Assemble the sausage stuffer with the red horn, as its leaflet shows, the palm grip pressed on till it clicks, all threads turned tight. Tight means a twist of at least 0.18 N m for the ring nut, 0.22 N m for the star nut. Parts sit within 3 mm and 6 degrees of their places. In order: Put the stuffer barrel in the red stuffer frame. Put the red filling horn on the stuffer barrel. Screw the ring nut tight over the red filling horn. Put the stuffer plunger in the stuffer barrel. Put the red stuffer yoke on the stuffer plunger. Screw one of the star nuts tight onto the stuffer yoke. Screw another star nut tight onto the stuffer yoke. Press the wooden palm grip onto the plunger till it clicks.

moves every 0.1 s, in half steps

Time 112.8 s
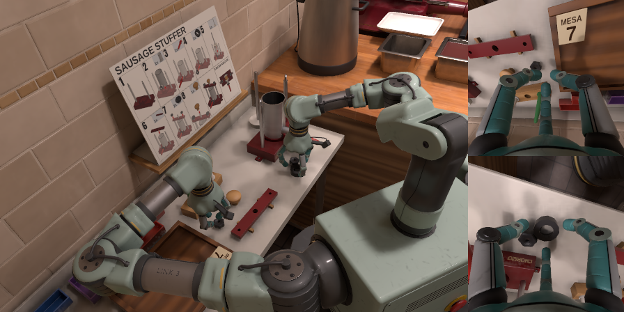C543 R531725472500600500424500435063t500460647i534520647m466520647e597647454 L463701404502599515472515405017t500517646i514491646m486492646e419657342

R503518499
R503510497
hold
R503500499
hold
hold
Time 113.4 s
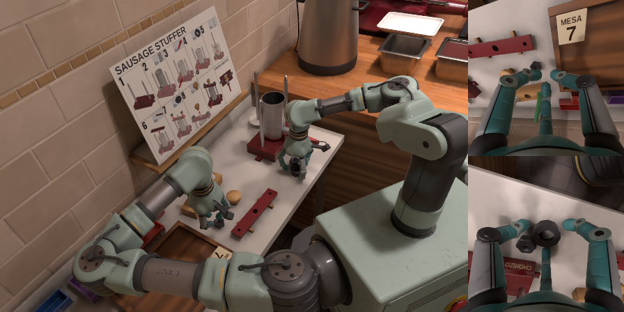C543 R531728472500600500424500435063t500460647i534520647m466520647e597649454 L463701404502599515472515405017t500517646i514491646m486492646e419657342

hold
Rt500509500i493496500m507495500
Rt500512500i490494500m511494500
Rt500512500i490494500m511494500
Rt500502499i497499499m503498499
Rt500507497i490494496m510494496
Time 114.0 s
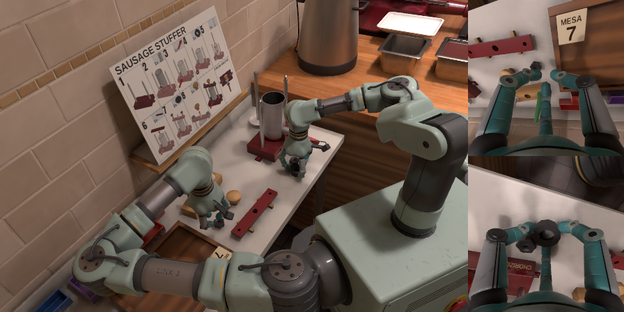C543 R531728472500600500424500435044t500470647i527515647m474515647e597649454 L463701404502599515472515405017t500517646i514491646m486492646e419657342

Rt500515494i481489491m519489491
Rt500520492i476486488m524486488
Rm523487488
R502490496
R503476495
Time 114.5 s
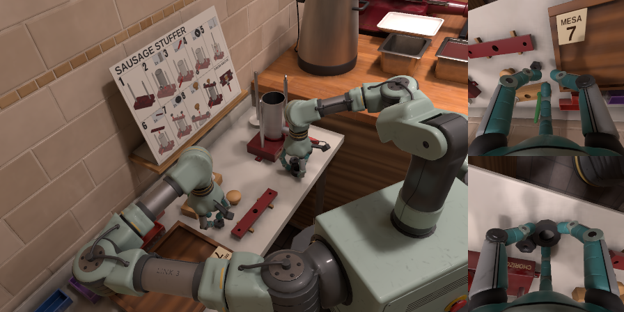C543 R531727472500600500424500435040t500473646i525514646m476514646e597649454 L463701404502599515472515405017t500517646i514491646m486492646e419657342

R503464488
R505458480
R505462476
R506468478
R505478485
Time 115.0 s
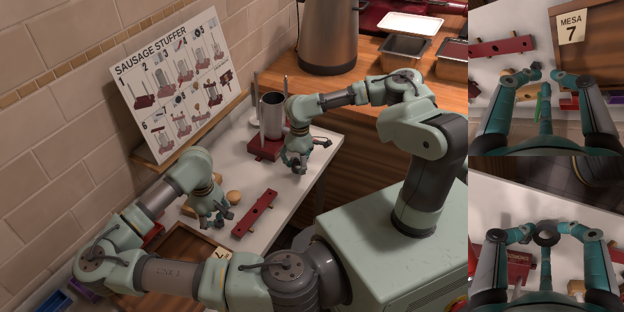C543 R531720468500600500424500435040t500473646i525514646m476514646e598643454 L463701404502599515472515405017t500517646i514491646m486492646e419656342

R504486491
R503492495
hold
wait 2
R513482500507498510500
R526466501514496522500
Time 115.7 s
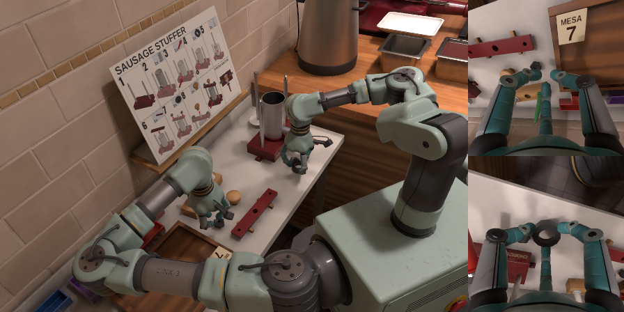C543 R531719467500600500424500435040t500473646i525514646m476514646e600642454 L463701404502599515472515405017t500517646i514491646m486492646e419657342

R546444501525496538500
R559436501529496551500
R566434500530498560500
R567442498525500564500
R566452495517504567500
